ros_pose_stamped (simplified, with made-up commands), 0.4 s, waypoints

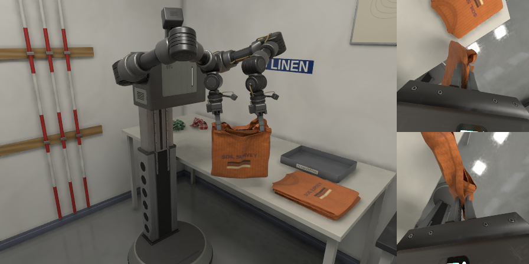R 395 23 352, 16 5 -99, 74 -66 9, 9. L 518 178 347, 18 7 -98, 74 -67 9, 8. Base. Camera 1246 -823 736, -72 61 -32, 65 76 1
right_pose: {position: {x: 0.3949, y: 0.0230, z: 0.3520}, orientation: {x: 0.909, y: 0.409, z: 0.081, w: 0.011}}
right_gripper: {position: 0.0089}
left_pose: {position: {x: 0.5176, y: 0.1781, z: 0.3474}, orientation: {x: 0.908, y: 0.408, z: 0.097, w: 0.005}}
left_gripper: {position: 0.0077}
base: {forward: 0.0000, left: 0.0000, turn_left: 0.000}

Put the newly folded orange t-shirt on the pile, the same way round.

right_pose: {position: {x: 0.3961, y: 0.0229, z: 0.3522}, orientation: {x: 0.909, y: 0.409, z: 0.081, w: 0.011}}
right_gripper: {position: 0.0059}
left_pose: {position: {x: 0.5189, y: 0.1782, z: 0.3472}, orientation: {x: 0.908, y: 0.407, z: 0.097, w: 0.005}}
left_gripper: {position: 0.0047}
base: {forward: 0.1127, left: -0.0020, turn_left: -0.030}
